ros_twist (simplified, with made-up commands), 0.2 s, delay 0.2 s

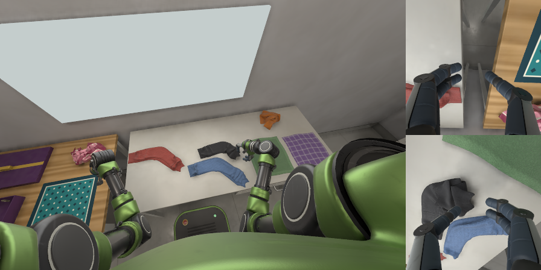R 432 -331 881, 13 8 -99, -85 -50 -15, 44, tips 0 -31 145, 12 30 147, -12 30 147. L 440 455 883, 0 0 -100, 3 100 0, 42, tips 0 30 145, 12 -29 147, -12 -29 147. Base. Head -11 57. Camera 102 -13 1701, 53 -10 -84, -19 -98 0

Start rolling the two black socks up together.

right_twist: {linear: {x: -0.011, y: -0.008, z: -0.039}, angular: {x: 0.35, y: -0.50, z: 0.16}}
right_gripper: {position: 0.019}
right_thumb: {thumb_x: 0.000, thumb_y: 0.022, thumb_z: -0.007}
right_index: {index_x: 0.000, index_y: -0.016, index_z: -0.005}
right_middle: {middle_x: 0.000, middle_y: -0.016, middle_z: -0.005}
left_twist: {linear: {x: 0.000, y: 0.000, z: 0.000}, angular: {x: 0.00, y: 0.00, z: 0.00}}
left_gripper: {position: 0.042}
left_thumb: {thumb_x: 0.000, thumb_y: 0.000, thumb_z: 0.000}
left_index: {index_x: 0.000, index_y: 0.000, index_z: 0.000}
left_middle: {middle_x: 0.000, middle_y: 0.000, middle_z: 0.000}
cmd_vel: {linear: {x: 0.000, y: 0.000}, angular: {z: 0.00}}
head: {pan: 0.00, tilt: 0.00}
